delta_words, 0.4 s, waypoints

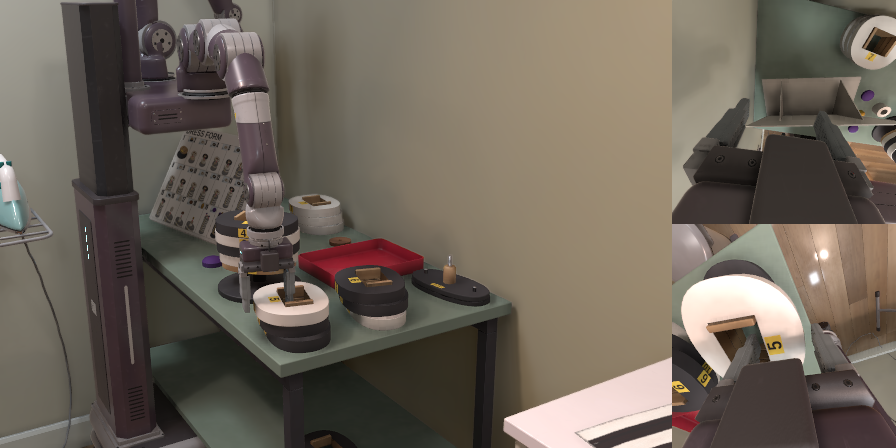R -138 578 1422, 0 100 0, -96 0 -27, 74. L -312 285 2333, -1 100 0, 51 1 -86, 94. Base. Camera 1366, 0 28 96, 100 1 0

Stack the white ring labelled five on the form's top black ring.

R down 2 tipaway 0 close 59 L right 0 tipaway 0 B500500500
